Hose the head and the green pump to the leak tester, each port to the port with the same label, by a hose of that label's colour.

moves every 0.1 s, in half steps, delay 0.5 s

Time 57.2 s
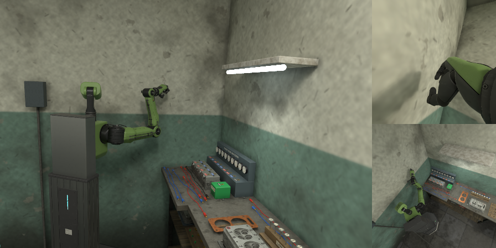C510 R458526730535553577549420533014t517527607i517567608m506543575r490540566e442593687

R515626516486508525500
R514628514486508525500
R511628513485508523500
R508628510485508523500
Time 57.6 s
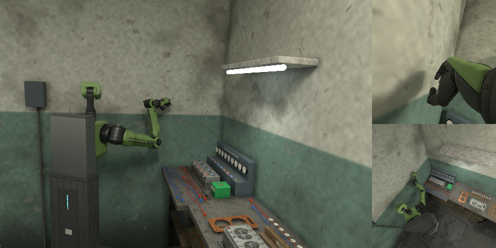C510 R462553734529563572563431536014t517527607i517567608m506543575r490540566e444612679

R505628507486508525500
R503630503486508525500
R500630500485508523500
R499630496487508522500
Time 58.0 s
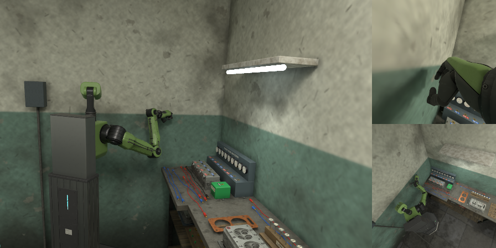C510 R464580737521574564575446538014t517527607i517567608m506543575r490540566e444626670

R497628493487508522500
R495628487488508520500
R492628484488508520500
R490628480488508520500
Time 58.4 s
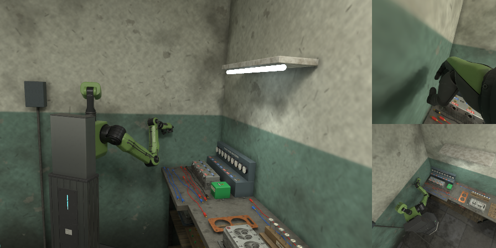C510 R465607737511582555585464538014t517527607i517567608m506543575r490540566e441638660

R489628478490508519500
R489628477491508516500
R488622475493506516500
R490594480494504511500
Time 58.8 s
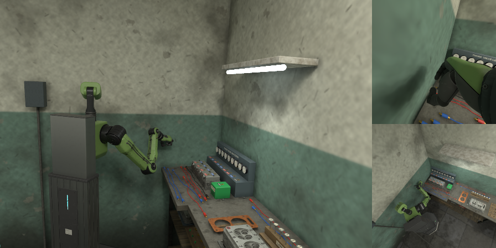C510 R463633734502588548592479535014t517527607i517567608m506543575r490540566e437648649

R494564490
R499532496499500503500
R499512498
hold
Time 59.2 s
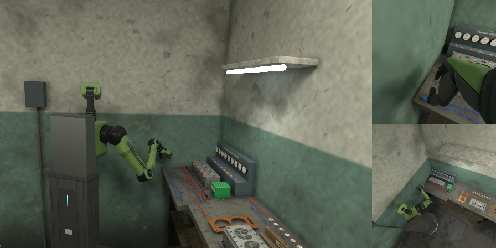C510 R461660729493590543595493530014t517527607i517567608m506543575r490540566e432656637

hold
R504510511501500502500
R509520522501502504500
R507534523500502506500
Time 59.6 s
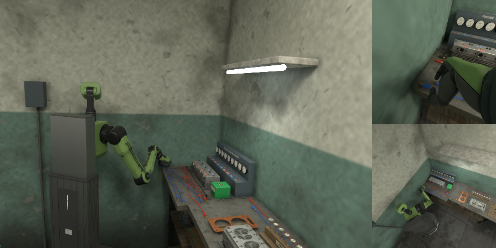C510 R460668728490591541595496530014t517527607i517567608m506543575r490540566e430658633

R505538517
R503532507
R503522501
R504514500500500500500
R510516503
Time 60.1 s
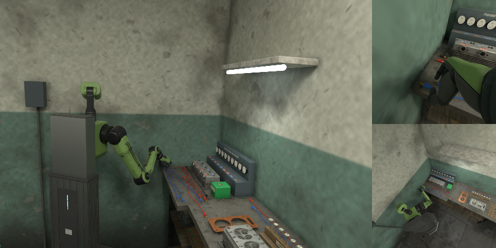C510 R461671731489590542596498529014t517527607i517567608m506543575r490540566e429658635

R510518503
R504520500
hold
R497520499
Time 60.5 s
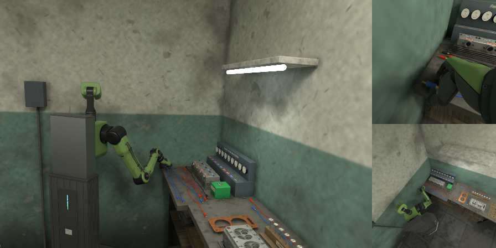C510 R462676732488590542596499530014t517527607i517567608m506543575r490540566e429658635

hold
hold
hold
R496520500
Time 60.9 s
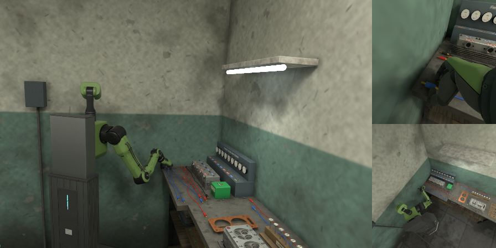C510 R463676733489590542596498530014t517526607i517567608m506543575r490540565e429657636

Rt500505500i500495500
hold
Ri500495500r500500501
Rt500502500i501495500
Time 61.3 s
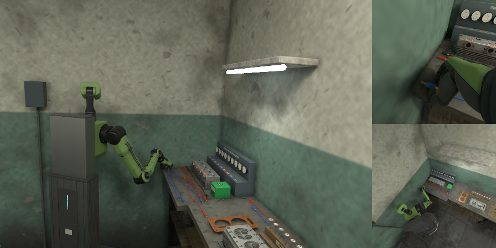C510 R464676733489590541595498530014t517526607i517567608m506543575r490540565e429657636

Ri501495500
Rt500502500i501495500
Rt500503500i500495500
Rt500503500i500495500
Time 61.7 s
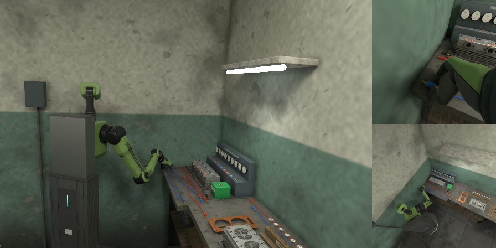C510 R464676733489590541595498530008t517531607i518564608m506543575r490540565e429657636

Rt501503497i501495497m500500499
Rt502513492i503487491m500500497r500501499
Rt503523485i505479484m500500497r500500497
Rt503525482i505477481m500500497r500500497
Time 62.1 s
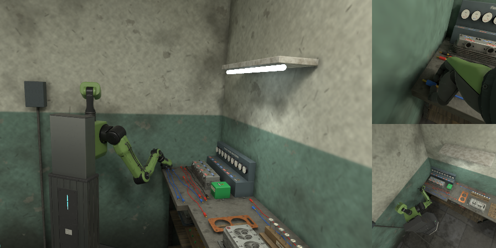C510 R464676733489590541595498530003t517533607i519558608m506543575r490540565e429657636

Rt504527481i506476481m500500497r501501497
Rm500500497r501501497
Rm500500497
Rm500500497r500501497
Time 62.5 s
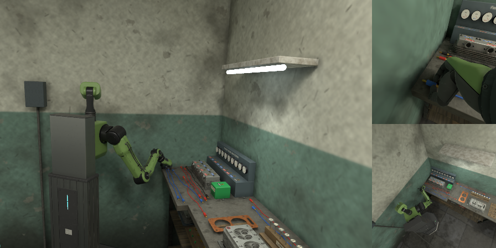C510 R464677733489590541595498530002t518533607i518557608m506543573r489541564e429657636

hold
Rm500500497
hold
hold
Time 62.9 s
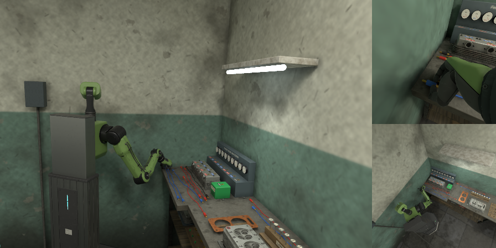C510 R463677733489590542595498530002t518533607i519557608m506543569r490541559e429657636

R500512500t503523484i505479485m500501498r500501499
R501502502t502521486i504481487
R504492511t502519488i504483489m500501499
R510484524t501517489i503484490
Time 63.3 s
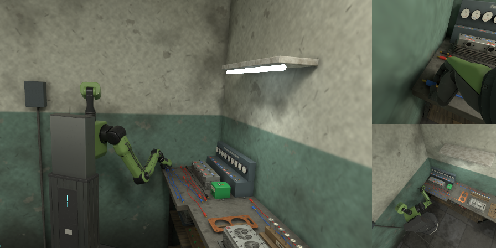C510 R463677733489590542596498530001t518533607i519557608m506544565r490543556e429658636

R511490532t501514491i503486492
R511508532t501509494i502491495m500501499
R510520524503498501500t500507496i501493496
R507522512
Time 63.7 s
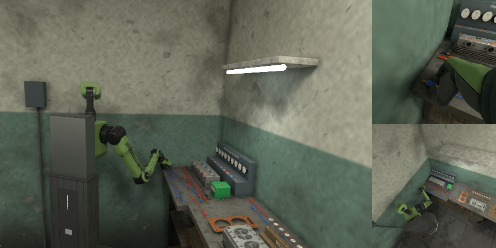C510 R463677733488590541596499529002t518533608i519557608m506544563r490543555e429657637

R503516501t500506497
Rt500507497i501492496
R502514499t500508496i502490495
Rt500510496m500499501
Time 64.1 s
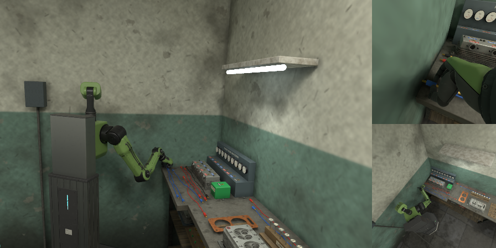C510 R465677739487590541596500529002t518534607i519557609m506545562r490543555e429656643

Rt500510495i502489494
R502514499t500505498i501494498m501500500
Rt500499500i500500501m500501499
Rt500498500i500502500
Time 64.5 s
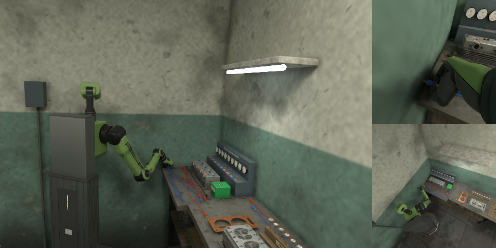C510 R466677740487589543595499530002t518534606i518557608m506546562r490543555e429656643

Rt500497501i500503500
Rt500497501i500503500
hold
Rt499497501i499503501
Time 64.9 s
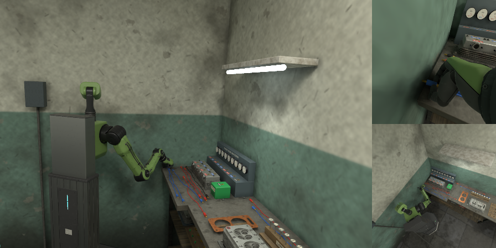C510 R466677740487589543595499530002t518534606i518557608m507545562r490543555e429656643

Ri499503501
Ri499503501
Rt499497501i499503501
Ri499503502
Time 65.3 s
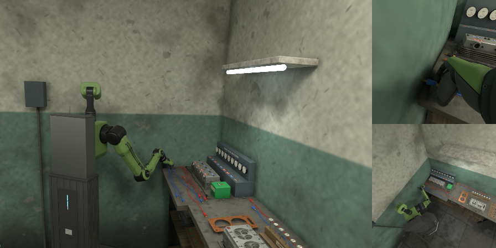C510 R466678740487589543595499530006t518531606i519559607m506546562r490543555e429656643

Ri499503502
hold
Rt499498501i499502501m500499503r500499502
Rt499503501i500496501m500498513r500497511
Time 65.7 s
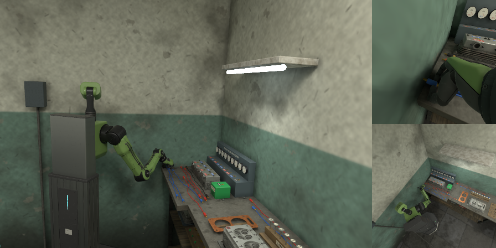C510 R466678740487589543595499530007t518530606i518560607m506546562r490543555e429656643

Rm500498512
Rt500504500i501495500
Rt500501500i500499499
Rt501510495i502490494m500500499r500500499
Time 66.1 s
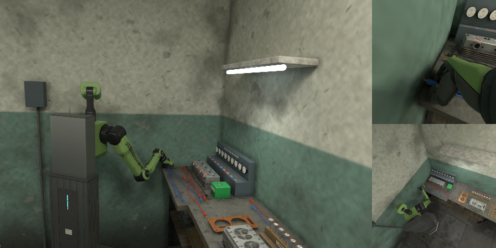C510 R466678740487589543595499530009t518529606i518560608m506545562r490543556e429656643

Rt502520489i504482487m500500497r500500497
Rt503525485i506478483m500500497
Rt503523486i505478484m500500497r500500497
Rt503524486i505477484m500500497r500500497
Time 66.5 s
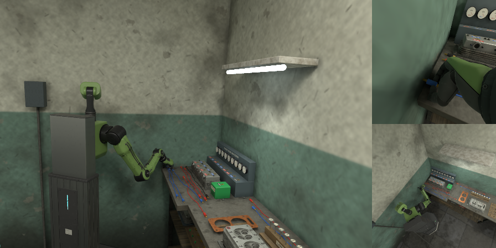C510 R466678740487590543595499530004t518531606i519557608m506543574r490540566e429656643

Rm500500497
Ri505477483m500500497r500501497
hold
Rt503523485m500500497r500501497
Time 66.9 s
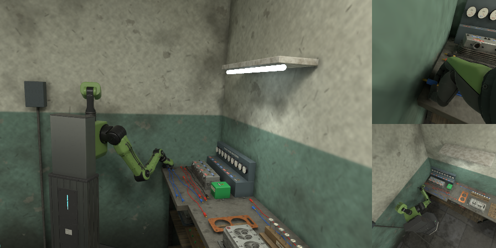C510 R466678740487590543595499530001t518534605i519556607m506543571r490540562e429656643

hold
R499502498m500500497r500501498
R499496498
R510478498499502498500
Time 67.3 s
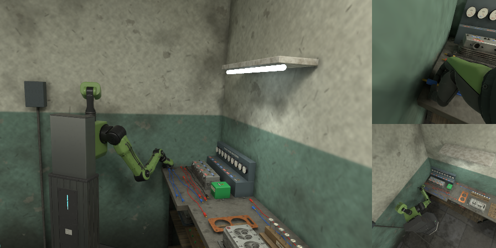C510 R466678740487589543595499530000t518535606i519556608m507543567r490541559e429656643

R527458498500502494500t503521486i505478483m500501499r500501499
R549434487499502486500t502517490i504481487m500501498
R565418470499502477500t501513493i503485490r500501498
R570406455498498468500t501510495i502488493m500501499r500501499
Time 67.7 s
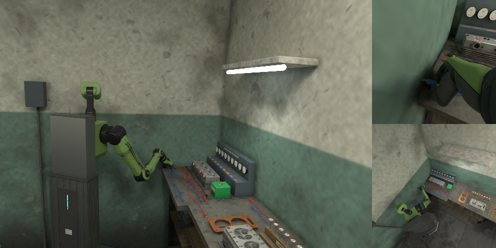C510 R466678740487590542595500530000t518535606i519557608m507543564r490542556e429656643

R566402444496496463500
R554396440495492459500i500487492r500500501
R538392440494490457500
R524388441491488456500
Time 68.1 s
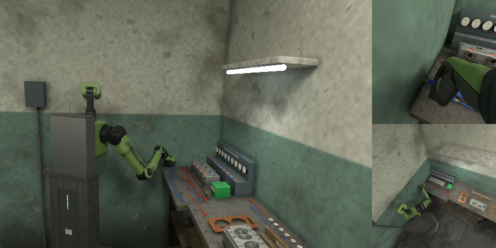C510 R475666737497591542595490528001t518535606i519557608m507544562r490544555e436652642

R513384445487488456500t504512493i499487491m500500501
R506380455483492462500t504515491i500484489
R504374466479500469500t504517490i502482488
R506370476480504478500t503520488i504481486
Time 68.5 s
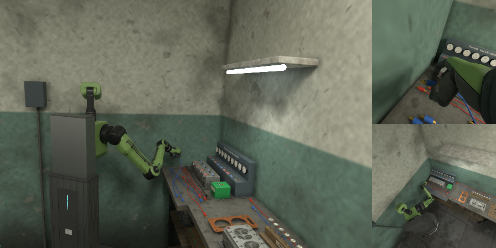C510 R487645726520590540588466534001t516534606i523556608m507545562r490544555e449645632

R507370484483504485500t503522486i505479484
R506370483488502485500t504524484i506477482
R508372477493500483500t503520488i505480486
R507390474498498479500t503515491i504484489m500501498r500500499
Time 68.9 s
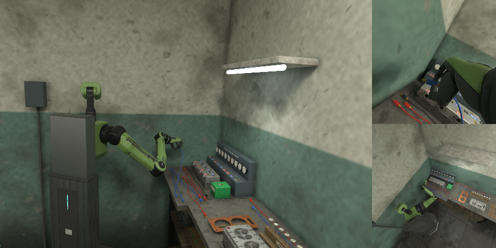C510 R490620716542585531574448543001t518534606i519556608m506545562r490544555e458635629

R506422476501498480500t502511494i503487492
R503458486m500500499
R502484495500500496500t501514492i504485490m500499501r500500501
R500496500t500510495i502488493
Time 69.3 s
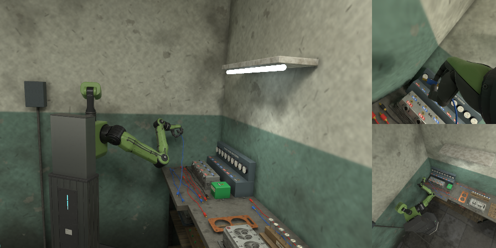C510 R492594712552582523568444547001t519535606i519556608m506545562r490544555e462625644

hold
Ri501487492
Rt502511494i496488491
R500500500 B500500497
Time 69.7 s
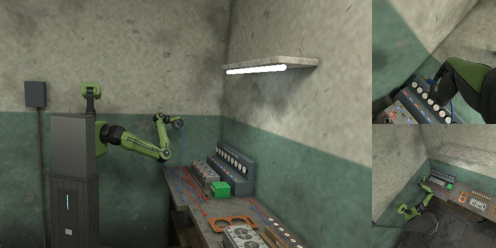C510 R493582709559577524563438547001t520534606i518556608m507545561r490544555e464620645

Ri502488493m500500501 B500500484
B500500465
R502500495 B500500447
B500500437
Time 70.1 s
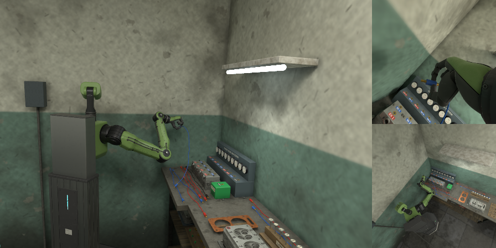C510 R493582709559577524562438547002t518534606i519556608m507545562r490544555e464620645

B500500436
R498498501500500500500 B500500443
B500500457
B500500476
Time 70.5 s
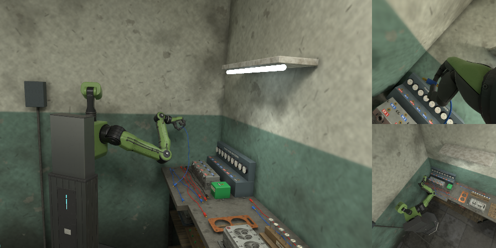C510 R500582696561577519566438542002t520534606i519556608m506545563r490544555e466620635

B505500493
R499500503 B518500501
R500502506 B532500502
B539500501
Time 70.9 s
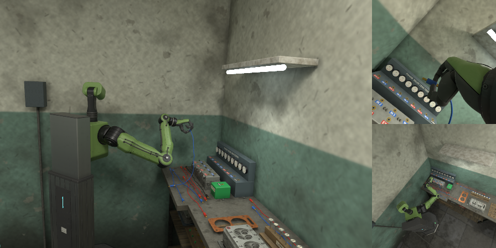C510 R512582669563577509572438530002t520534606i519556608m506545563r490544555e468620615

B534500500
B520500500
B506500506
B498500521
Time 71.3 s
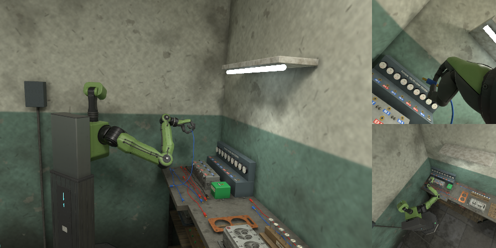C510 R515582672563577508572437529002t520534606i519556608m506545563r490544555e472620619

R495496498 B498500539
R498502507500498500500 B499500556
R500502511 B500500566
B500500571
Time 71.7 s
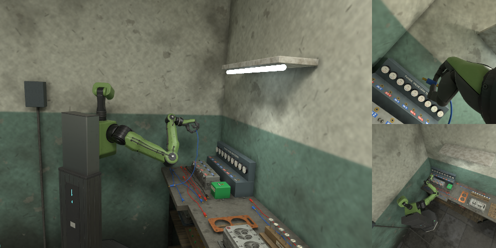C510 R521583683563577508573438530002t520534606i519556608m506545563r490544555e476620628

B501500570
B500500563
B500500552
B500500537
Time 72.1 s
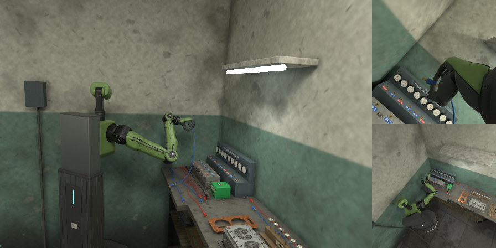C510 R511583705561577517567438540002t520534606i519556608m506545563r490544555e474620644

R500500496 B500500519
R501500497500500500500
R503500497
R501498497
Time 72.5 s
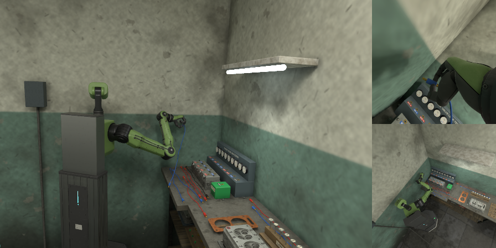C510 R493582732557577528559438551002t520534606i519556608m506545563r490544555e469620666

R500498500500500500500
R498498501
hold
hold
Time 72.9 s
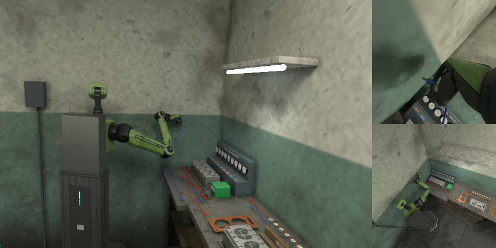C510 R490582736556577530557437553002t520534606i519556608m506545563r490544555e468620670

hold
R500502500
R500510500e500512500
R500526500t500511494i502488492e500528500
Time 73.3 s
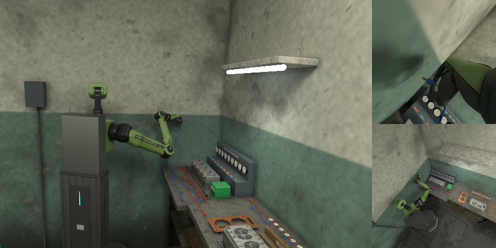C510 R490582736557577530557437553002t520534606i519556608m506545563r490544555e468620669

R500544500e499542498
R500552500e502548493
R500550500e502548493
R500544500e499544498
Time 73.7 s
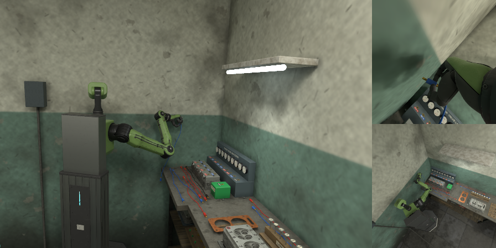C510 R490583736557577530557437553002t520534606i519556608m506545563r490544555e468621669

R498532501e499538509
R498516501e498524512
hold
R499498498
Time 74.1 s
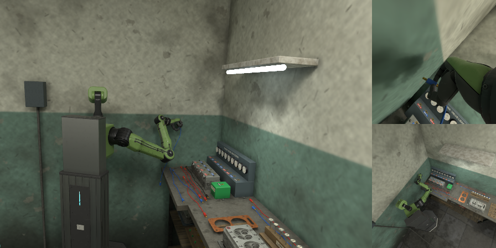C510 R490593736557577530557437553002t520534606i519556608m507545563r490544555e468630668

hold
hold
hold
hold
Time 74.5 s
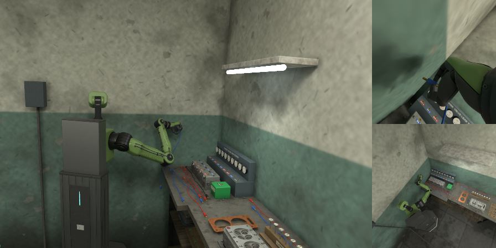C510 R490597736557577530557437553002t520534606i519556608m507545563r490544555e468635670

hold
hold
Rt499511494
hold
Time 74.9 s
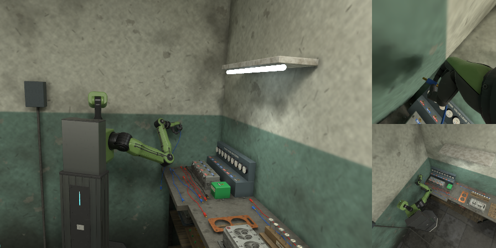C510 R490597736557577530557437553002t520534606i519556608m507545563r490544555e468635669

hold
hold
R525510497491502493500
R552524495479506489500
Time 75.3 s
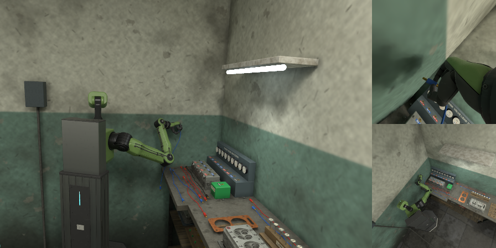C510 R490597736557577530557437553002t519534606i519556608m507545563r490544555e468635669

R582542495464506486500
R601558501454506488500
R609568504450504492500
R608572502448502495500t500513493i503485490r500499500
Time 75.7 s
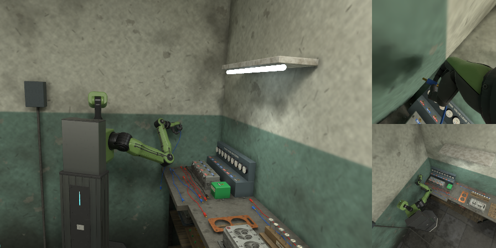C510 R491598736558577528557438554002t518534606i519556608m507545563r490544555e469635668

R606574501448498499500t501516491i504483488
R605578499449496501500t501518489i504481486
R603580500449490501500t502520488i505479484
R605578499450486498500t502522486i505478482
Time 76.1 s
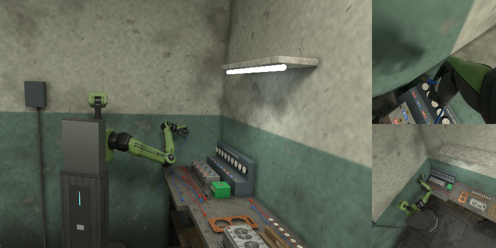C510 R511609734565576502555451568002t518534606i519556608m507545563r490544555e471634663

R610566500453480495500t503523485i506477481
R616552499458474491500
R620534500465470482500
R617524501475470475500
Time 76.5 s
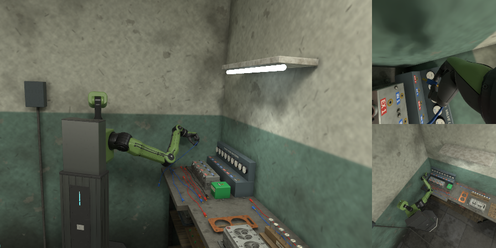C510 R533624733565572476553480582001t518534606i519556608m507545563r490543555e470633666

R582526502487478477500
R544530502494486485500
R514522503t502525483i506475481
R505510502t502522487i505478485m500500499
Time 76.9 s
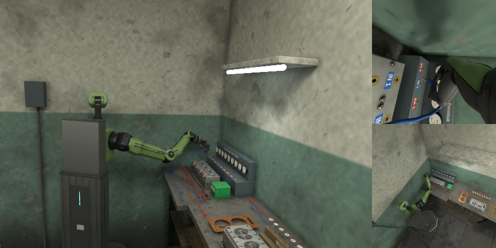C510 R557635732573559467538504592001t519535606i519556608m507545563r490543555e470627672

Rt501518490i504481488m500501498r500501499
Rt501514493i503485491
Rt501513494i503486492
Rt501513493m500499501
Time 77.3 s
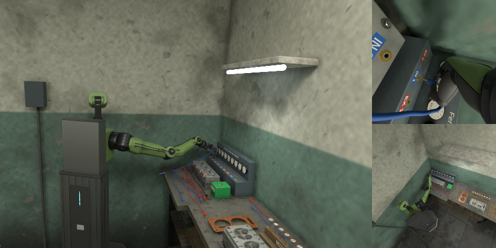C510 R569640732583549472528507596001t519535606i519556608m507545563r490543555e471624673

hold
hold
hold
Rr500499501
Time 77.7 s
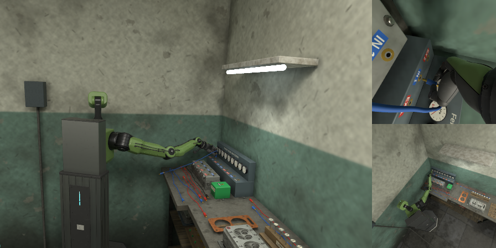C510 R569641732583549472528506596002t518534606i519556609m507546561r490544555e471624673

hold
R499500503496496495500
R498502505491490488500
R497504508487486484500
